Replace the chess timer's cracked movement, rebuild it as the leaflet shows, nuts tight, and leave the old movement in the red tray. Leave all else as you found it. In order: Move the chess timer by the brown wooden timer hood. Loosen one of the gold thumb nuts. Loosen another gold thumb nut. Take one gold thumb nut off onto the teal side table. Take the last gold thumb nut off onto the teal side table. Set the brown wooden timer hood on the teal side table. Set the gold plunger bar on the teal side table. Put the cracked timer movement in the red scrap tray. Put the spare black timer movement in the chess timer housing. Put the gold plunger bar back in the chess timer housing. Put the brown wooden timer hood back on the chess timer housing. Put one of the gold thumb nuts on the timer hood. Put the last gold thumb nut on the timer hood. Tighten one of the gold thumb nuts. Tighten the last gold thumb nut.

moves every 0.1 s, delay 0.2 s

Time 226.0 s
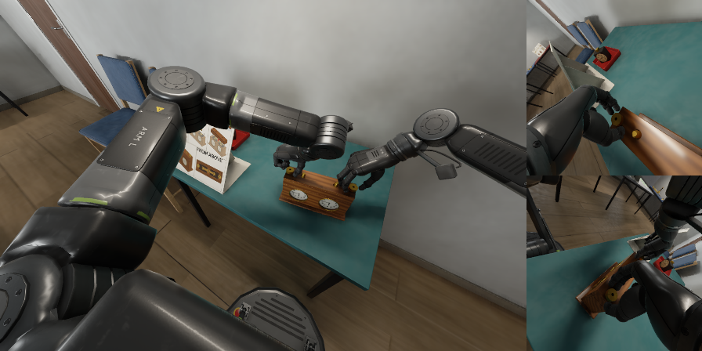C550 R561606327499600501400499505031t515524624i524570626m506570625r490540566l478539560e614555257 L515606346500600500563500422031t515476624i524431625m507430625r490459566l479460559e455540332

hold
hold
hold
R499500500
hold
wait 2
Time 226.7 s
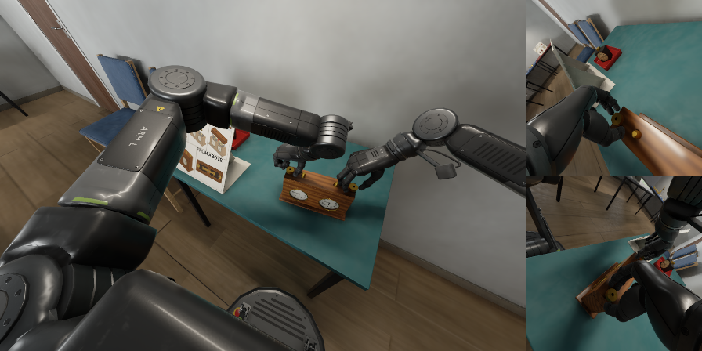C550 R561606327500600501400500505031t515524624i524570626m506570625r490540566l478539560e613555258 L515606346500600500563500422031t515476624i524431625m507430625r490459566l479460559e455540332

Rt500504500i500495500m500496500 L499500500500501500500t500496500i500503500m500504500e502496499
R499499500500501500500t500505500i500494500m500495500 Lt500495500i500509500m500505500e501494499
R499499500500502500500i500493500m500495500 L499499499500502500500i500504500m500505500e500493499
R500499499500503500500t500504500i500494500m500495500 L499499499500503500500t500496500i499505500m500505500e500493499
R500498499500503500500t500500499i500498500m500498500 L500499499500503500500t500501500i499500500m500505500e500494499
R499499499500505499500t501507498i499495498m500498499r500500499l501500499 L499499499500505500500t500495498i499503499m500501499r500500499e499495499
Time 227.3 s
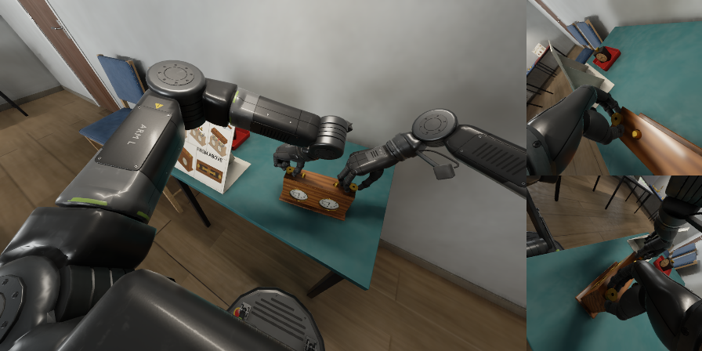C550 R561606328500600500400500507021t515528624i524564626m506564625r490540566l478539560e613555258 L515606346500600500561500421021t515472624i524436625m506435625r490459566l479460559e456538332

R499499499500512499500t502515496i498491497m500494497r500500497l501500497 L499499499500513500500t501489497i499505498m500503498r500500497l500500498
R499498499500522500500t502521494i498489496m499491496 L500499499500522500500t501485496i499508498m499505497
R500499499500534500500r500500497l501500497 L499499499500533500500r500500497l501500497
R499498500500542500500t503520493i498488496m499491496r500500497l501501497e514483478 L499498500500542499500t500486496i499508498m500506498r500500497
R499498500501543500500 L499498500500543499500i499509498r500500497l501500498
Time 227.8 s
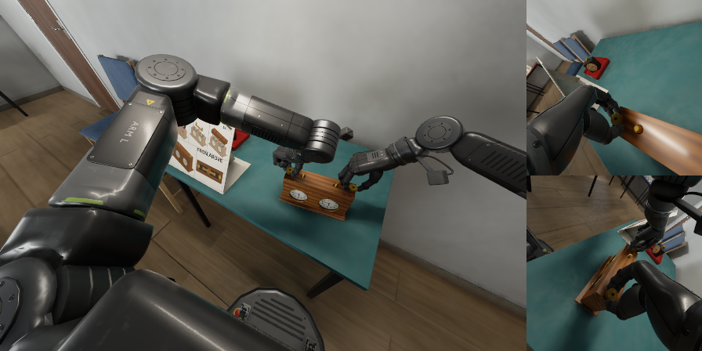C550 R561607328500600500405500532017t514530624i524562625m506563625r490540563l479539557e616555254 L516607346499600500540500408018t516470624i524437625m506437625r490459564l479460557e452536332

R499498500501540500500r500500497l500500498e506477488 L499498500500539499500t501484495i499510497m500507497r500500497l500500498
R499498500500537500500m500491497l500500498 L499499499500537500500t501481494i498511497m500508497r500500497l500500498
R499498500500536500500r500501497l500500498e501495498 L499499499500536500500l500500498
R499498500500538500500 L499498499500537499500t501480493i498511496m500509496r500499497l500499498
R500499500501539500500 L499499499500538499500l500499498
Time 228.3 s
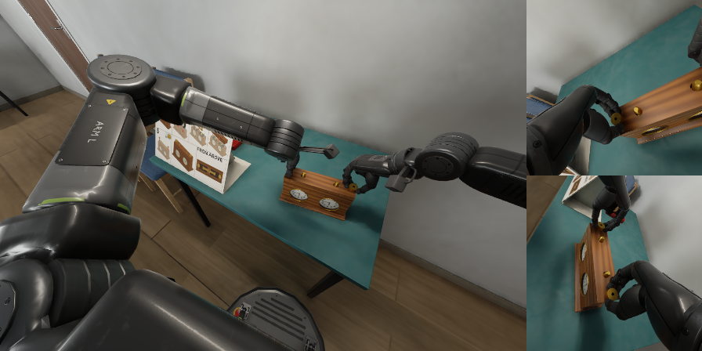C550 R561606328501600500450501586017t515530624i524562625m506562625r490540559l479540553e621544246 L516606346499600500469500405017t515470624i524437626m506437625r490460559l479460554e434535331

R500498500500540500500r500501499l500501499 L499499499500539499500
R500498499500540500500 L499499499500540500500r499499499l500499499
R500498500500538500500 L500499499500538500500e489496496
R500498500500536499500r499501499l500501499 L500498499500535500500
R500498499500534499500 L500498499500532499500t502480494r500498499
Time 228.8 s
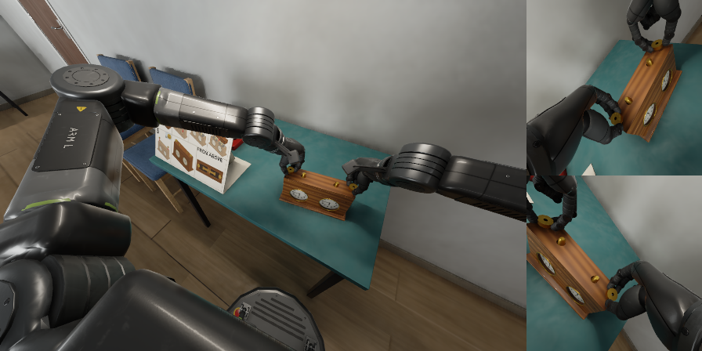C550 R561606328500600500517500599017t515530624i524562625m506562625r490541557l479541552e618546251 L516607346500600500415500448017t515469624i524438625m507437625r490458557l478459551e419537328

R499499499500535500500e479499526 L500498499500534499500e497525504
R499498499500535500500 L500498499500535500500e501538505
R500498499499536499500 L500498499500537500500e508544506
R500499499499542500500e471503528 L500498499500543500500
R499499499499546500500e467490528 L500499499500546500500e529523508
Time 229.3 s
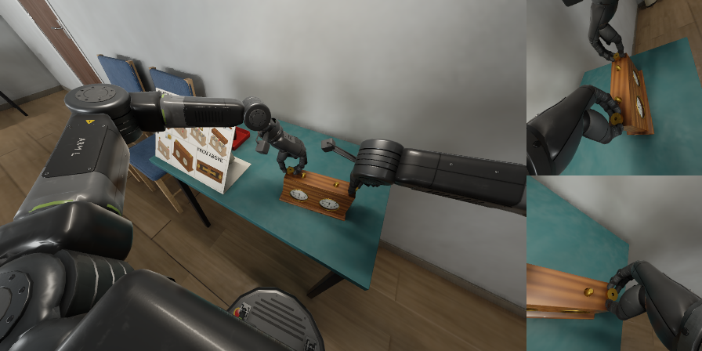C550 R561607328500600501567500574017t514530624i524561625m506562625r490542556l478542551e609545264 L516607346500600500400500500017t515469624i524438625m507437625r490457556l478458551e418545328

R499498498499541500500e468479523 L500498499501541499500
R500498498499530499500e476481515 L500498499500530499500
R500498498499517500500 L500498498500516500500
hold
L500498498501501500500
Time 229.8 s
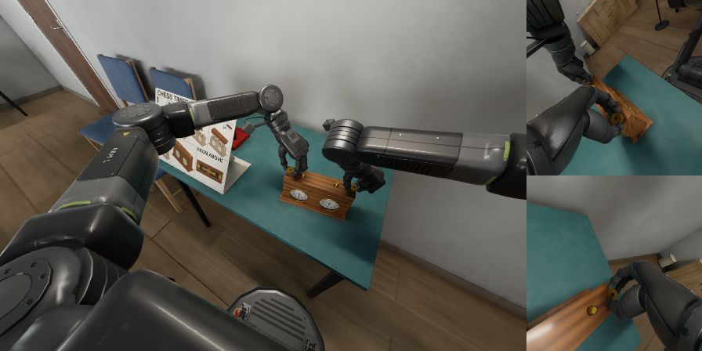C550 R561607328500600500599500511017t514530624i524561625m506562625r490542556l478542551e595540275 L516607346501600499426501567017t515469624i524438625m507437625r490457556l478458551e430556331

hold
hold
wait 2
Re499496500
R500497498
hold
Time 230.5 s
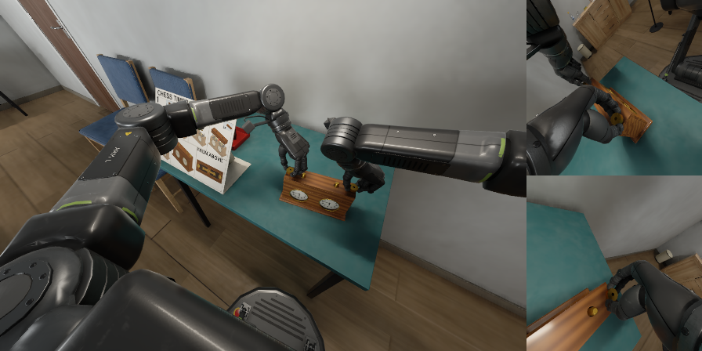C550 R561607327500600499600500509017t514530624i524562625m506562625r490542556l478542551e593540276 L515606346501600500427501568017t515469624i524438625m507437625r490457556l478458551e431556332

hold
Lt503480493m499509497
hold
Rt502510497i499494498m500495498 Lt502490497i499506498m500505498
R500497498501499500500t500499500i500499500m500499500e500495499 L500498499500499501500t499500500i500501500m501500500
R500497499501498500500i500501500m500501500e499492499 L500498499500498501500t500501500i500499500m501499500
R500498499500497500500t500499500i500502500m500502500e498490499 L500498499500497500500t500501500i500498500m500498500
R500499499500492500500t500499500i500502500m500502500e501490497 L500499499500492499500t500501500i500498500
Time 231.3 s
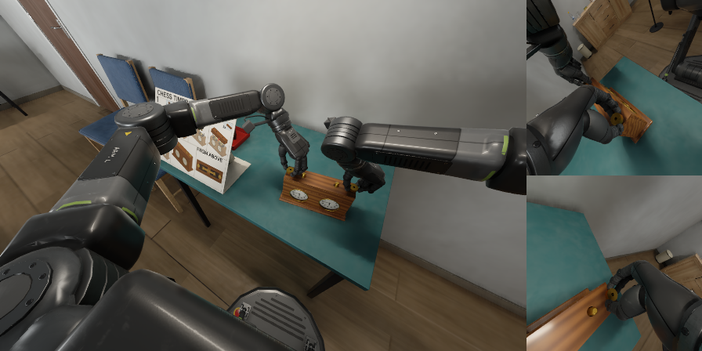C550 R561606327500600500600500510018t514529624i525562626m506563625r490542556l478542551e593538275 L515606346500600500426500568019t515470624i524437625m507436625r490457556l478458551e431556332

R500499499500483500500t500498500i500503500m500503500 L500499499500483500500t500502500i500497500m500498499
R501499498500472500500t500495500i499506500m500505500r500500503l500499503 L500500499500472500500t500505500i500495500m500496500r500502504l500502502
R501498498500461500500t501497501r500499504 L500499499501461500500m500496500r500501503l501503503
R500499498500456500500r501497505l501498506 L500499498500456500500t501503500r500502507l500502505e473481492
R500499498500458500500r500499505l500499503 L501497498500457500500r500501504
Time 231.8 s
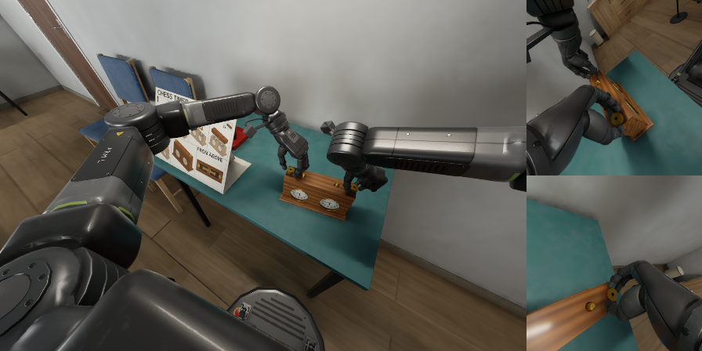C550 R561606327500600499596500528024t514527624i525566626m506566625r490542556l478541551e596533272 L516606346500600499415500553024t514473625i524434625m507434625r490457556l478458551e425555331

R501499499500461500500m501500500r500500504l500500503 L501498498500461500500r500500504l500500502
R501500499500463501500r500501503l500500502 L501499498500463499500r500500502l501500502e494482497
R501499499501465501500r500500502 L500499499500464499500r500500502
R501499499501465501500r500500502l501500502 L500499499500464500500r500500502l501500502
R500499499500463501500 L500499499500462500500r500500502l500500502e513495504
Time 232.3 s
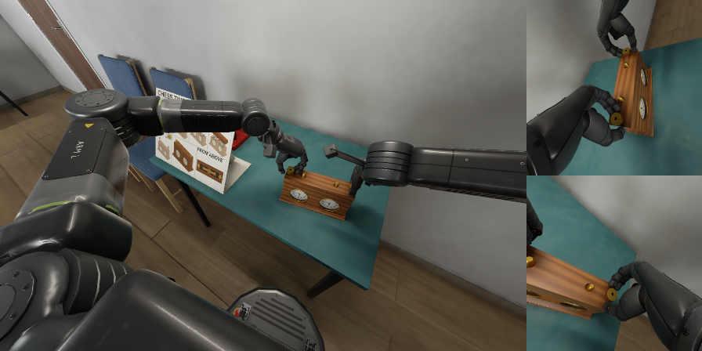C550 R561606328501600499546501589031t515524625i524570626m506570625r490540564l478540557e610533260 L516606346500600500403500476032t515477624i524430625m507430625r490459564l478461557e416546328

R500499499500460500500l501500501e514500479 L501498499500459500500r500501501
R501499499500460500500 L501498500500459500500
R501498499500463501500 L501498499500463500500
R500500500500467501500 L499501499500467500500
R500499501501469501500 L499499500500468501500
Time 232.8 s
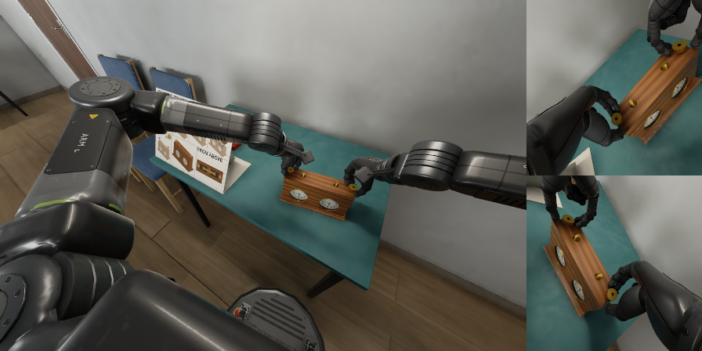C550 R561606328501600500479501598031t515524625i524570626m507570625r490540566l479539559e618534249 L516606346501600500441500420032t515477625i524430625m507430625r490460566l479461559e423542330

R500499500501467500500e506530499 L500499500500467501500
R500499499500466500500e505543503 L500499499500466501500e534499504
R500500498500464500500e498546510 L500500498500464501500
R500498499500457500500 L500499499500458500500
R499499499500454500500 L500500498499455500500e542494499
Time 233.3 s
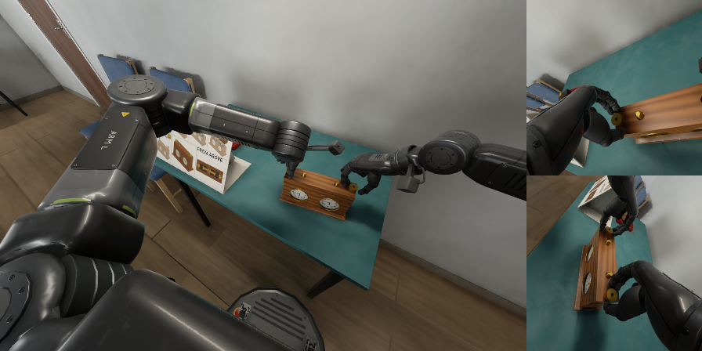C550 R561606328501600500428500569031t515524625i524570626m507570625r490540566l479539559e620545247 L515606346501600500497500400032t515477625i524430625m507430625r490460566l479461559e437543333

R498499500500462500500 L499500499499462501500e537482496
R498499499500473500500 L499498500500473501500e527480495
R499498499500486500500 L499498499500486500500
hold
hold
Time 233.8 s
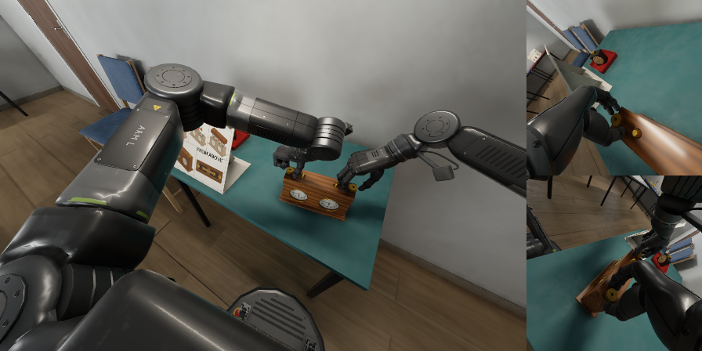C550 R561606327500600500400500509031t515524625i524570626m507570625r490540566l479539559e614555257 L515606346500600500560500420032t515477625i524430625m507430625r490460566l479461559e455538332

hold
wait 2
R499500500
L499500500
hold
hold
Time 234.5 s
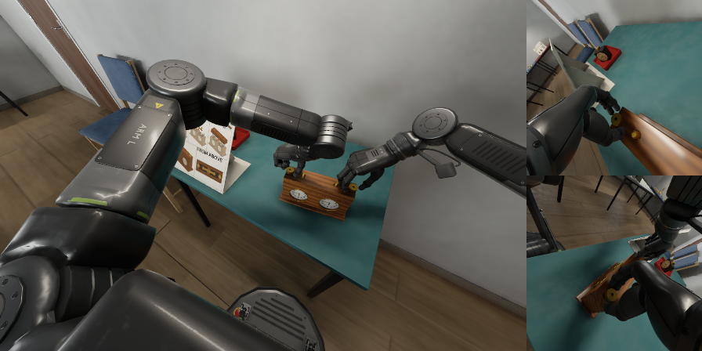C550 R561606328500600500400500505031t515524625i524570626m507570625r490540566l479539559e613556258 L515606346500600500563500422032t515477625i524430625m507430625r490460566l479461559e456538332

hold
Rt500506500i500495500m500496500 L499498499t500496500i499504500m500503500
R499499499500501500500t500507500i500494500m500495500 L499498498500501500500t500494500i499505500m500504500
R499499499500502500500t500507500i500494500m500494500 L499498499500502500500i500505500m500504500
R499499499500503500500t500501500i500494500m500494500 L499499499500503500500t500495500i500505500m500505500
R499499499500503500500t500507498i500497499m500498499 L499499499500503500500t499500500i500505500m500505500
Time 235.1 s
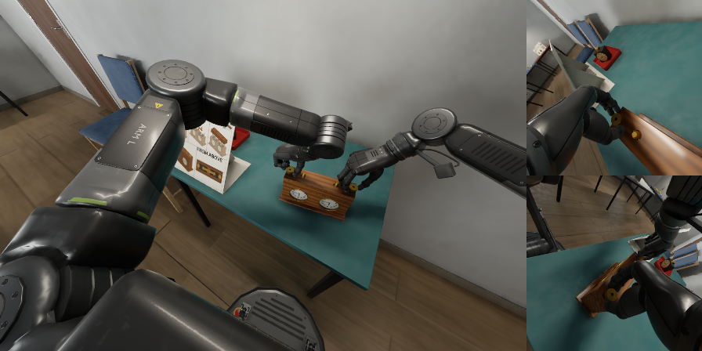C550 R561606328500600500400500506022t515528625i524565626m507565626r490540566l479539559e613556258 L515606346500600500562500422024t515473625i523434625m507433625r490460566l479461559e456538332

R499500499500505500500t501516495i499494498m499495497r500500498l500500498 L499499499500505500500i500501500m500502500
R500500499501513500500t502524492i498491497m499492496r500500497 L499499499500513500500t500491498i499504499m499502499r500500499l500500499
R499499499501522500500t503523492i498490497m499491496r500500497l500500497 L500499499500522500500t501482494i499507497m499505497r500500497l501500498e486493500
R499499499500534499500r500500497 L499499499500534500500t502477492i498511496m499508496l501500497
R499498500500542499500r500500497l501501498e513482479 L499499500500542499500m500509496r500500497
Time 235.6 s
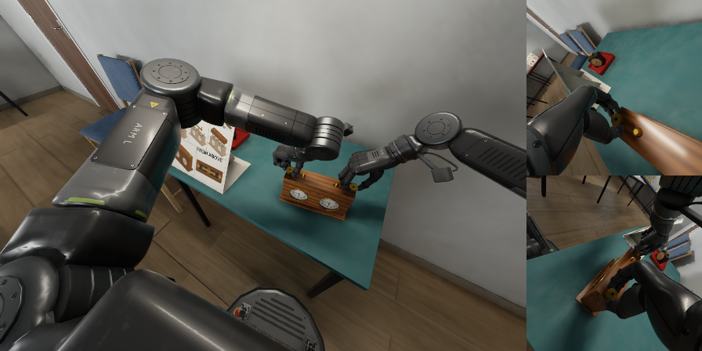C550 R561606327500600500402500521018t514531624i524563626m506563625r490540564l479540558e615556256 L515606346500600500550500413020t515471625i524437626m506436625r490460565l478461559e453537332

R498498500500542500500i498490496r500500497l501501498 L498499500500542499500i498512496r500500497l501499497
R499498500501539501500r500500497l500501498e506477488 L499498500501539499500r500500497e464497497
R499499500501537501500 L499498500501537500500t500480493r500500497l500500498
R499499500500537500500r500501497l500500498e501496498 L499498500500536500500r500500497l500500498
R499498500500537500500 L499498500500536499500
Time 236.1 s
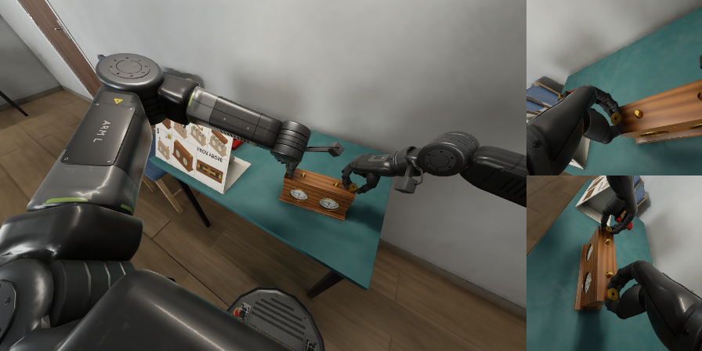C550 R561606328500600500439500579017t514531624i524563625m506563625r490540560l479541554e621547247 L516606346500600500481500402017t516469624i524437625m506437624r490460560l479460555e437535332

R499498501500538500500t504521493l500501498 L500498500500537499500
R499498501500540500500 L500499500500539500500r500499498l500499499
R500498500500541500500r499501499l500501499 L499499500500540500500e483490492
R500499500500538499500 L499499499500537499500
R500498500500535499500 L500498500500534499500t500480493r499499499l500499499
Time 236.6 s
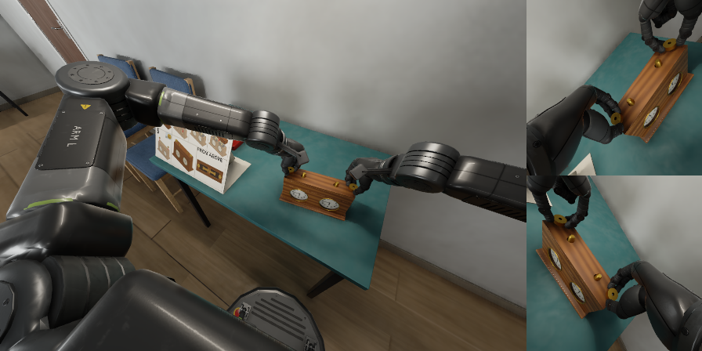C550 R561606328500600500503500600017t514531624i524563625m506563625r490541557l478542552e620546249 L516607346499600500423499436017t516469624i524437625m506437624r490459557l479460552e422536329

R500498500500532500500t505521493r500502499 L500498500500532499500
R500498500500534500500e480499525 L501498500500533500500e496529504
R500498499499535499500 L501498499500535500500t499480493m500508497r500498499e499543506
R500498499499537499500 L500498499500537500500e506545506
R500499499499542500500e471498528 L499498499500542500500
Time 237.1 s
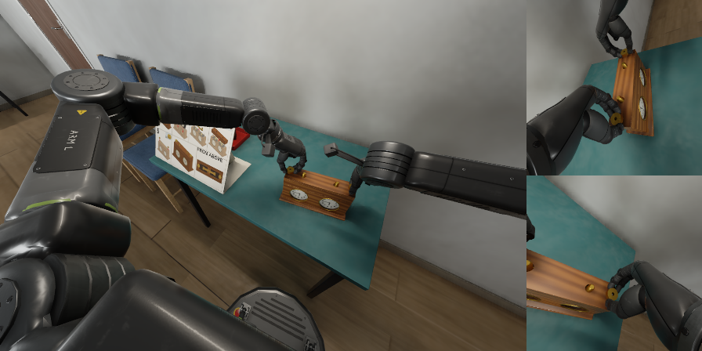C550 R561607328500600500561500579017t514531624i524563625m506563625r490543556l478542551e611547261 L516607346500600500400500492017t516469624i524437625m506437624r490458556l478459551e418539328

R500499499499546500500e466483528 L500499498500546500500
R500498498499541499500e467476524 L500498498500542500500
R500498499499532499500e474478516 L500498498500532500500
R501498499499518500500 L501498498500518500500
hold
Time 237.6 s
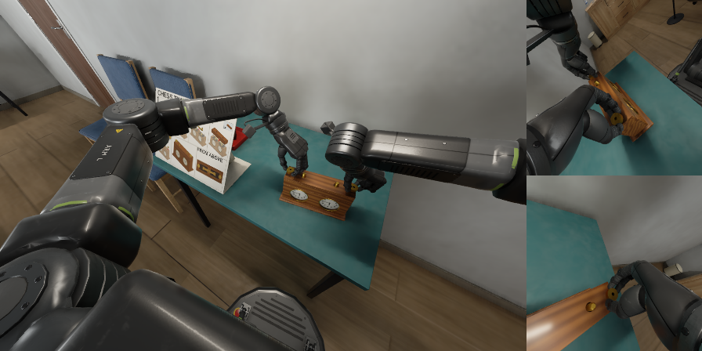C550 R561606328500600500598500520017t514531624i524563625m506563625r490543556l478542551e597541274 L516606346500600500420501560017t515469624i524437625m506437625r490457556l478459551e427553331

R500498498500502500500
R500498498
Lt500486496i499508498m500506498
Lt500487496
L500498498
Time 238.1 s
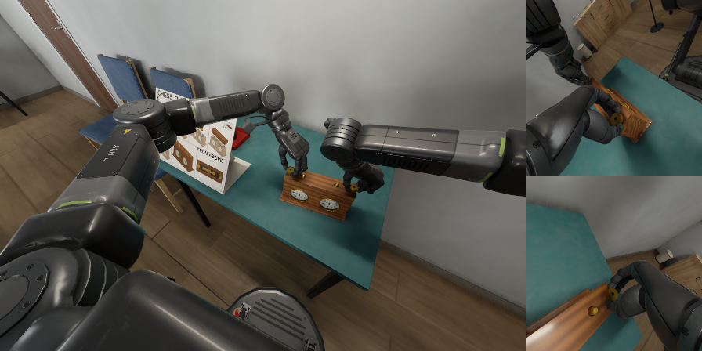C550 R561607328500600500600500509017t514531624i524563625m506563625r490543556l478542551e593539276 L516607346500600499426501568017t515469624i524437625m506437625r490457556l478459551e431554332

R501498498 Lt500486496
R501497497
hold
hold
hold
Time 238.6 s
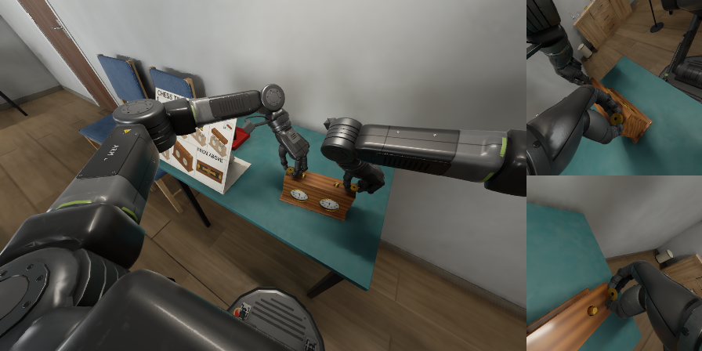C550 R561607327500600500600500509017t515531624i524563625m506563625r490543556l478542551e593539275 L516607346500600499426501568018t514470624i524438625m506436625r490457556l478459551e431554332

R501497498500499500500t501512496i499494498m500495498e498493500 Lt500492498i499504499m500503499
Rt500501500i500499500m500499500e497490500 L500498499500499500500t500499500i500501500m500501500
R501497498500498500500t500499500i500501500m500501500e498489499 L500498499500497500500t500501500i500499500m500499500
R501498499500495500500t500499500i500502500m500502500e500491498 L500499498500495501500t500501500i500499500m500498500
R500498499500487500500t500499500i500502500m500503500e503492496 L500499498500488501500t500502500i500498500m500498500
R500499499500478500500t500499500i500503500m500503500 L500499499501478500500t500502500i500497500m500498500
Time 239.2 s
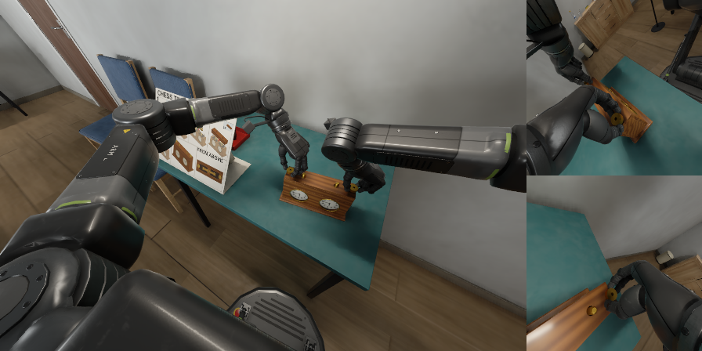C550 R561606327500600500599500510020t515529625i524564625m506563625r490543556l478542551e593536275 L516606346501600499426501567020t515471624i524437626m506436625r490457556l478459551e431554332

R500499498500466500500t500495499i500504500m500504500r500499502l500499501 L500499499501466500500t500504500i500494500m500496500r500501502l500501502
R501500498500458500500i500503500r500498506l501498505 L500499499500458500500r500502506l501502505
R501499498500457500500t500497500r500499504l500499503 L501498498500457499500t501502500r500501504l500501504e479480493
R501499499500461501500m501501500r500497504l501499505 L501498498500460499500r500503504
R501499499501463501500r500498504l500499504 L501498498500463499500i499500500r500502504l500500502
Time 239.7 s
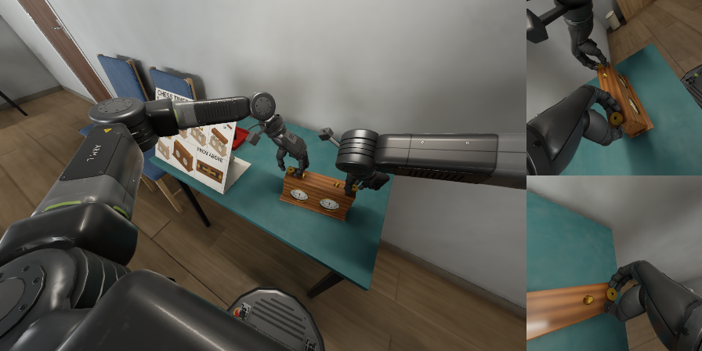C550 R561606327501600499583500555030t515524624i524569625m506568625r490542558l478541553e600533269 L515607346499600500403499525030t514475624i524431626m506431625r490458558l478460553e421551329

R500499499501465501500 L500499499499465500500e496493498
R500499499500465500500 L501499499500465500500
R500499499500464500500r500500502l501500501 L500499499500463500500r500500502l500500502
R501499499500462501500e516500476 L501498499500461500500
R501500498500460501500 L501498499500459500500r500499501
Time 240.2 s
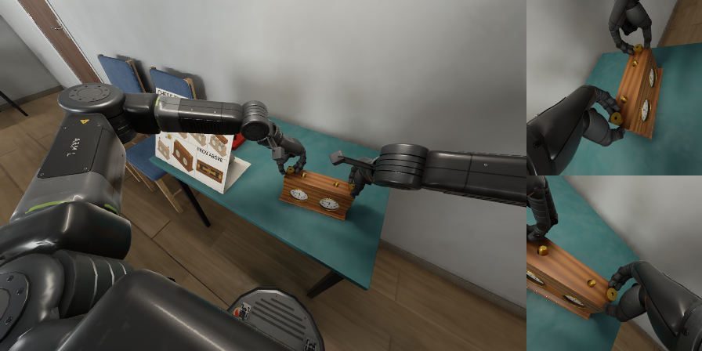C550 R561606327501600499530500596031t515523625i524569625m507569625r490540564l478539559e613533256 L515607346500600500409500459031t515476624i523430626m506430625r490461564l478460557e416544328

R501499499500461501500r500501501 L501499500501461500500r500499501l501500501
R500499499500465501500 L500499500501464500500
R500498500501468501500 L499499499500467500500
R499498500501468500500e506520497 L499500499499467501500
R500498500500467500500e506535500 L500500499500467501500l500501500
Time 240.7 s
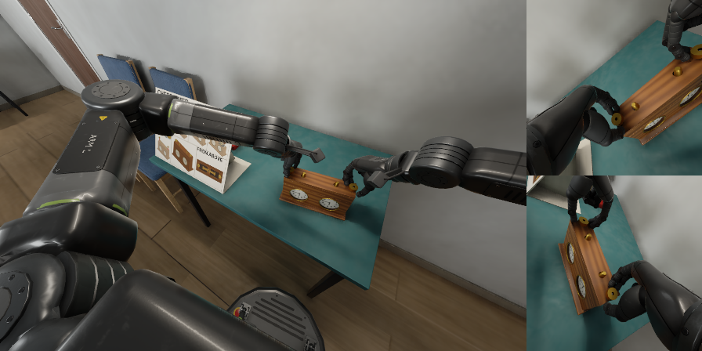C550 R561606327501600499463501593031t515523625i524569625m507569625r490540566l479539559e618534247 L516606346501600500456501410031t515476624i523430626m506430625r490460566l479460559e426544331

R500500499500466500500e503543504 L500499499500466501500
R500500499500461500500e496544512 L500499499500461501500
R500499499500455500500 L500499499499455500500e541499501
R499499499500456500500 L500500499500457500500e540488498
R498499500501465500500 L499499499500466501500e533481496
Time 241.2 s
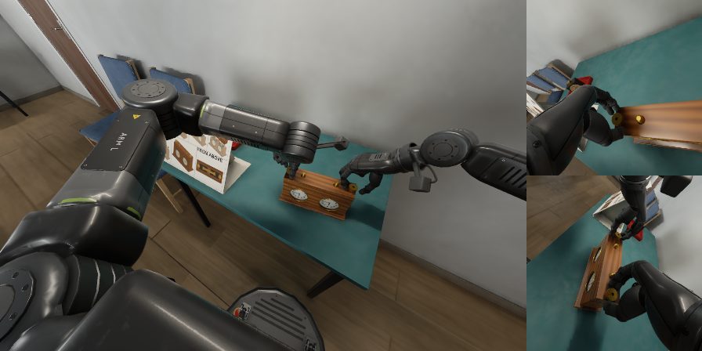C550 R561606327500600500416500554031t515523625i524569625m507569625r490540566l479539559e619551249 L515606346500600500517500401031t515476624i523430626m506430625r490460566l479461559e442545334

R498499499500478500500 L498498499500479501500e521484496
R499499499500491500500 L499498499500491500500
R499498499
L499500499
hold
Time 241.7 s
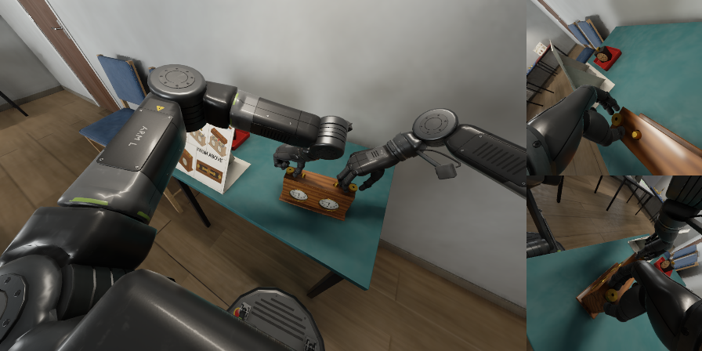C550 R561606327499600500400499505031t515523625i524569625m507569625r490540566l479539559e613556258 L515606346500600501563500422031t515476624i523430626m506430625r490460566l479461559e455539332

hold
hold
R499500500
hold
R499500500
hold
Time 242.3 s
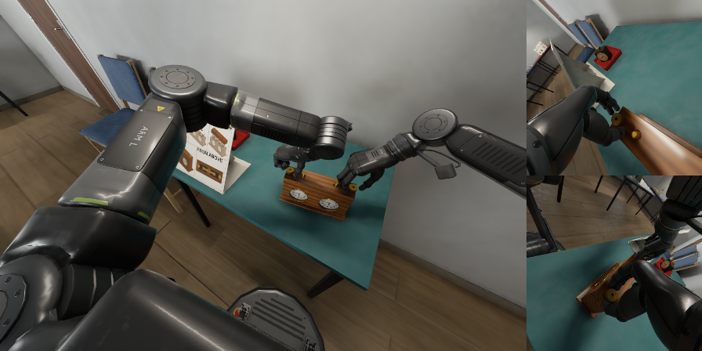C550 R561606328500600500400499505031t515523625i524569625m507569625r490540566l479539559e613556258 L515606346500600500563500422031t515476624i523430626m506430625r490460566l479461559e456540332

hold
Rt500504499i500497500m500497500 L499499499500501500500t500496500i500505500m500504500e502495499
R499499499500501499500t500506499i500496500m500496500 Lt500495500i500507500m500505500e501493499
R499499499500502499500t500505500i500496500m500496500 L500498499500502500500t500495500i500507500m500505500e503491498
R500499499500503500500i500496500m500496500 L500498499500502500500t500495500i500506500m500505500e502491498
R499498500500503500500t500498500i500496500m500496500 L500498500500503500500t500499500i500503499m500501500
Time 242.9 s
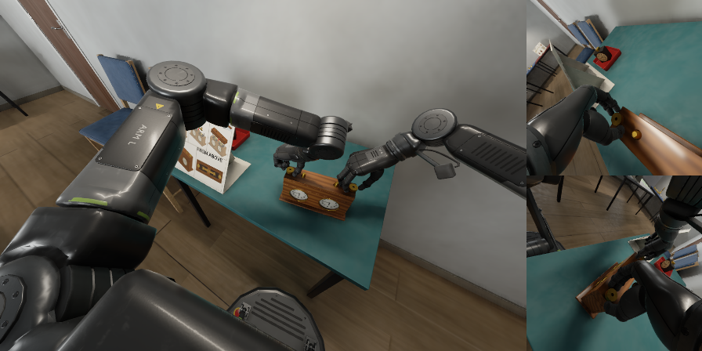C550 R561606327500600500400500505026t515526624i524567625m507567625r490540566l479539559e613555258 L515606346500600500562500422025t515473624i523434626m506433625r490460566l479461559e456538332

R499499499500505500500i500496500m500495500 L499499499500505500500t501493498i500505498m500503499r500500499l500500499
R499499499500513500500t500508498i499498499m500498499r500500499 L499499499500513500500t501486495i499508497m500506497r500500497l501500498
R500499499500522500500t501517496i499495498m499495497r500500497l500500497 L499499499500522500500t501481493i498510496m499508496l501500497
R501499499501534500500t502522494i498492497m499492496 L499499500500534500500t501482494i498510497r500500497
R499499500501542500500m499491496r500500497e514482478 L499498500500542500500t501481494i498511497m500508497r500500497l501500497
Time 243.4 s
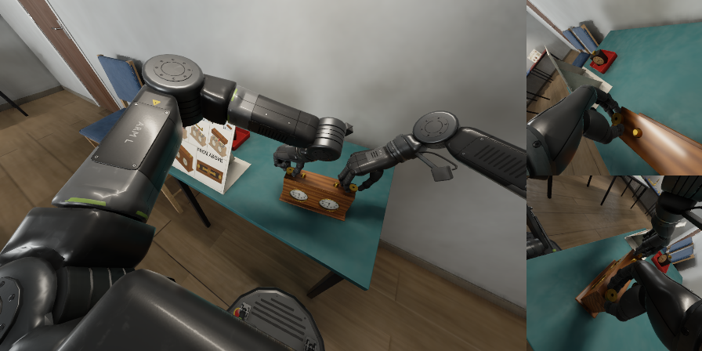C550 R561607328500600500401500516020t515527624i524562625m507563625r490540566l479539559e615555256 L516607346500600500554500416019t516470624i524437626m506437625r490460565l479461558e455535331

R499498500500543500500i498490497m500490496r500500497l501501498 L499498499500543499500t501480494i499512497r500500497
R499498500500540500500r500500497l501501498 L499498500500539499500r500500497l500500498
R499499500500537500500r500500497l501501498 L499498500500537499500i498513496m499509497r500500497l500500498
R499499499501537500500r500500497l500500498e500494499 L499498499500537500500t501486496i498509497m499506498l500499498
R500499500501538500500 L499499499500537500500t501484495i498509497m500506498r500499498
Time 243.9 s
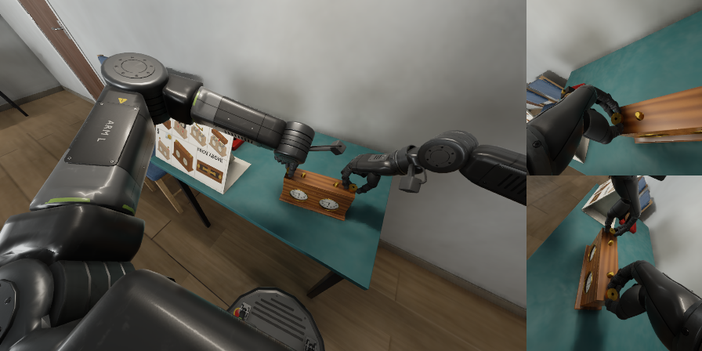C550 R561607328501600500434501575017t515530624i523563625m506563625r490540561l479540555e621547247 L516607347500600500488500401017t515469624i524438626m507437625r490460560l479461554e438535332

R500499500500539500500r500501497l500500498 L499499499500538500500t502480493i498511496m500508496l500499499e471500494
R500498500500539500500 L499498499500539499500t502479493i498512496r499499499l500499499
R500498500500539500500 L499499499499539499500t502480493r499499499
R500498500500538500500r499501499l500501499 L499499499499537500500l500499499
R500499500500535500500 L500498499500534500500
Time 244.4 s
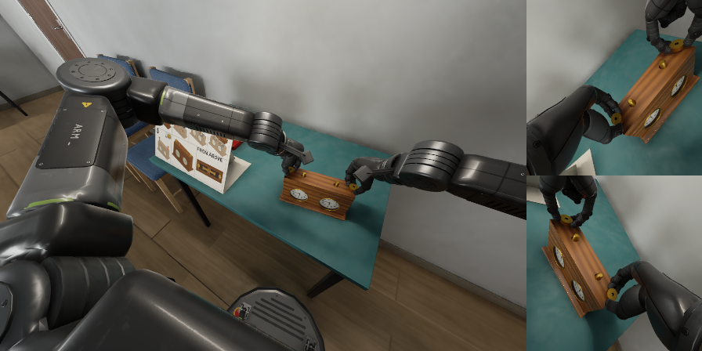C550 R561606328500600500496500600017t515530624i523562625m507563625r490541557l479540552e619545249 L516606346500600500428500431017t515469624i524437626m506437625r490459558l479460552e422535328

R500499499500533499500 L500498499500532499500r500499499l500499499
R500498499500534499500t502520493m499491497r500502499e479498526 L500498499500533499500e498523503
R500498500500535500500 L501498499500535500500e502535505
R500499500500537500500 L500498499500538500500e508544506
R500499499500542500500e471503528 L500498499500543500500
